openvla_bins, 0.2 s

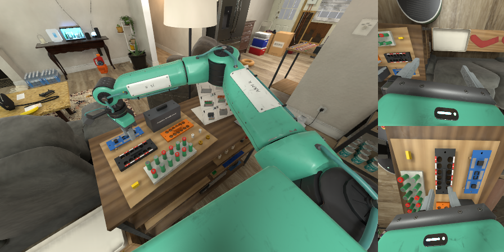R -256 38 558, 0 71 71, -79 -43 43, 35. L -472 115 211, 0 71 71, -89 33 -33, 110. Base. Head -28 45. Camera 598, 0 -71 -71

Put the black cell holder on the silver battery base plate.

121 142 146 127 144 143 75 128 128 128 128 128 128 255 128 128 128 128 128
